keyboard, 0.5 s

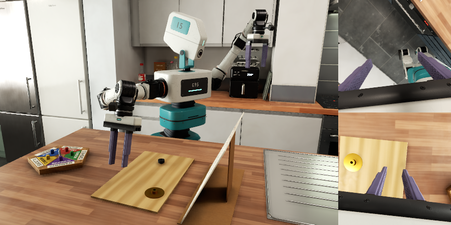R -180 401 844, -11 96 -24, -91 0 42, 43. L 477 111 1457, 0 100 0, -81 0 -59, 128. Base. Camera 488, 0 25 97, 100 0 0

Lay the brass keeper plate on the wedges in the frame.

R> d110 f15 s61 k5 q4 j2
